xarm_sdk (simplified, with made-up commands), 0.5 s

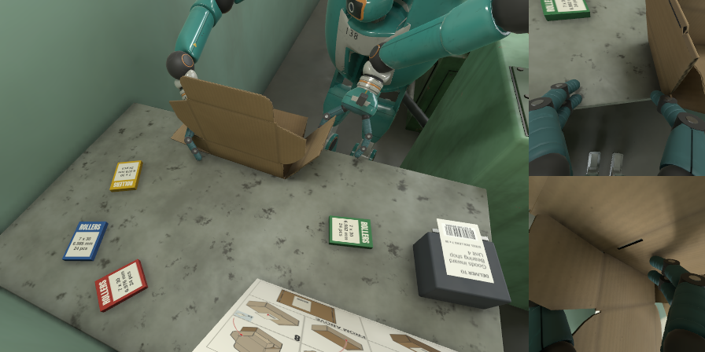R 615 -206 828, 31 62 -73, -91 40 -4, 91, tips 0 -55 145, 12 53 146, -12 53 147. L 419 76 840, 70 -4 -71, 6 -99 13, 99, tips 0 57 146, 12 -59 147, -12 -59 147. Base. Camera 920 217 1378, -45 -37 -81, -58 81 -5
right.set_servo_cartesian([614.8, -206.2, 827.9, -176.6, 43.3, -111.5])
right.set_gripper_position(613)
right.move_thumb(0.0, -54.9, 145.2)
right.move_index(11.5, 53.2, 146.3)
right.move_middle(-11.5, 53.2, 146.8)
left.set_servo_cartesian([418.8, 76.3, 840.0, 169.9, -44.0, 10.8])
left.set_gripper_position(670)
left.move_thumb(0.0, 57.5, 145.7)
left.move_index(11.5, -59.2, 146.7)
left.move_middle(-11.5, -58.9, 146.7)
base.move(0.0, 0.0, 0.0)

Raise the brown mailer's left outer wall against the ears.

right.set_servo_cartesian([609.6, -206.8, 804.8, -174.2, 42.0, -109.6])
right.set_gripper_position(646)
right.move_thumb(0.0, -54.2, 145.7)
right.move_index(11.5, 63.2, 146.5)
right.move_middle(-11.5, 53.5, 146.8)
left.set_servo_cartesian([422.0, 67.5, 868.7, 153.6, -22.9, 32.4])
left.set_gripper_position(562)
left.move_thumb(0.0, 57.1, 145.6)
left.move_index(11.5, -55.1, 146.6)
left.move_middle(-11.5, -55.9, 146.7)
